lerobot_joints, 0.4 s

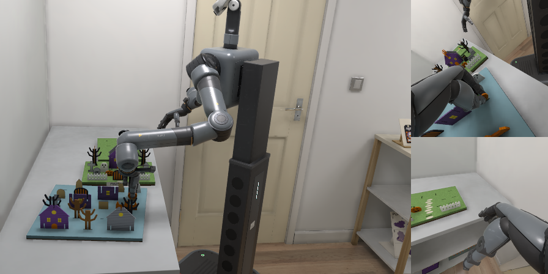R joints 26 72 -59 114 -135 27 -108, 430 -109 77, -10 52 -85, 99 2 -10, 96, tips 17 -13 122, 29 106 123, 6 107 125, -18 107 121. L joints -47 31 44 99 93 -90 -101, 108 551 47, 3 -3 -100, -59 81 -4, 0, tips 17 -39 123, 24 -52 125, 6 -52 124, -13 -41 60. Torso joints 808. Base. Camera -811 1639 764, 47 -82 -32, -85 -52 9
{"right_j1.pos": 25.9, "right_j2.pos": 71.6, "right_j3.pos": -59.0, "right_j4.pos": 114.2, "right_j5.pos": -135.0, "right_j6.pos": 26.8, "right_j7.pos": -107.7, "right_grip.pos": 100, "right_thumb_x.pos": 16.9, "right_thumb_y.pos": -12.7, "right_thumb_z.pos": 121.9, "right_index_x.pos": 29.1, "right_index_y.pos": 106.0, "right_index_z.pos": 123.5, "right_middle_x.pos": 5.6, "right_middle_y.pos": 107.0, "right_middle_z.pos": 124.6, "right_ring_x.pos": -18.0, "right_ring_y.pos": 106.8, "right_ring_z.pos": 121.1, "left_j1.pos": -47.4, "left_j2.pos": 31.3, "left_j3.pos": 43.9, "left_j4.pos": 98.7, "left_j5.pos": 93.3, "left_j6.pos": -89.9, "left_j7.pos": -100.6, "left_grip.pos": 0, "left_thumb_x.pos": 16.5, "left_thumb_y.pos": -38.8, "left_thumb_z.pos": 123.2, "left_index_x.pos": 23.9, "left_index_y.pos": -52.2, "left_index_z.pos": 125.0, "left_middle_x.pos": 5.6, "left_middle_y.pos": -52.3, "left_middle_z.pos": 123.7, "left_ring_x.pos": -13.3, "left_ring_y.pos": -40.7, "left_ring_z.pos": 60.4, "t1.pos": 808.1, "forward.pos": 0.0, "left.pos": 0.0, "turn_left.pos": 0.0}

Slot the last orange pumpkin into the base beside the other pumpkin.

{"right_j1.pos": 26.0, "right_j2.pos": 71.5, "right_j3.pos": -59.1, "right_j4.pos": 114.2, "right_j5.pos": -135.0, "right_j6.pos": 26.9, "right_j7.pos": -107.8, "right_grip.pos": 100, "right_thumb_x.pos": 16.8, "right_thumb_y.pos": -12.7, "right_thumb_z.pos": 121.9, "right_index_x.pos": 29.1, "right_index_y.pos": 105.9, "right_index_z.pos": 123.5, "right_middle_x.pos": 5.6, "right_middle_y.pos": 107.0, "right_middle_z.pos": 124.6, "right_ring_x.pos": -18.0, "right_ring_y.pos": 106.8, "right_ring_z.pos": 121.1, "left_j1.pos": -47.8, "left_j2.pos": 32.0, "left_j3.pos": 47.0, "left_j4.pos": 109.3, "left_j5.pos": 94.7, "left_j6.pos": -88.8, "left_j7.pos": -85.9, "left_grip.pos": 0, "left_thumb_x.pos": 20.8, "left_thumb_y.pos": -65.9, "left_thumb_z.pos": 109.6, "left_index_x.pos": 23.0, "left_index_y.pos": -34.9, "left_index_z.pos": 117.1, "left_middle_x.pos": 5.6, "left_middle_y.pos": -40.2, "left_middle_z.pos": 116.3, "left_ring_x.pos": -13.3, "left_ring_y.pos": -41.7, "left_ring_z.pos": 57.4, "t1.pos": 808.1, "forward.pos": 0.0, "left.pos": 0.0, "turn_left.pos": 0.0}
